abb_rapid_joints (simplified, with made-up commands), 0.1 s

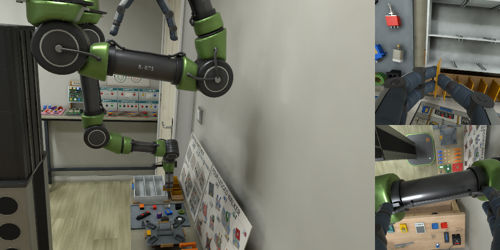R joints -4 76 129 -3 115 2, 274 -203 1619, 0 0 -100, 100 0 0, 126, tips 0 -75 146, 12 74 147, -12 74 147. L joints 9 -2 83 -39 -76 -90, 444 345 879, 3 -2 -100, 0 100 -2, 0, tips 0 6 144, 12 -7 146, -12 -6 146. Torso joints 829. Base. Camera 235 -981 1625, 20 93 -30, 98 -18 8
T_ROB_R: MoveAbsJ [-3.9,76.0,129.4,-2.8,114.6,1.9], v10, fine, tool0;
T_ROB_R: g_MoveTo 126.1;
T_ROB_R: Set_thumb [0.0,-74.8,145.6];
T_ROB_R: Set_index [11.5,73.6,146.7];
T_ROB_R: Set_middle [-11.5,73.6,146.7];
T_ROB_L: MoveAbsJ [9.3,-1.8,82.9,-39.2,-75.8,-90.3], v10, fine, tool0;
T_ROB_L: g_MoveTo 0.0;
T_ROB_L: Set_thumb [0.0,6.2,144.1];
T_ROB_L: Set_index [11.5,-6.5,146.1];
T_ROB_L: Set_middle [-11.5,-6.5,146.0];
Set_torso [828.9];
Set_base [0.0,0.0,0.0];

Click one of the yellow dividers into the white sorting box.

T_ROB_R: MoveAbsJ [-3.9,76.0,129.3,-2.7,114.8,1.8], v10, fine, tool0;
T_ROB_L: MoveAbsJ [14.9,-10.9,91.8,-37.2,-70.5,-93.7], v400, fine, tool0;
T_ROB_L: Set_thumb [0.0,-15.4,130.6];
T_ROB_L: Set_index [11.5,12.2,136.2];
T_ROB_L: Set_middle [-11.5,12.3,136.2];
Set_base [0.0,-0.2,0.0];
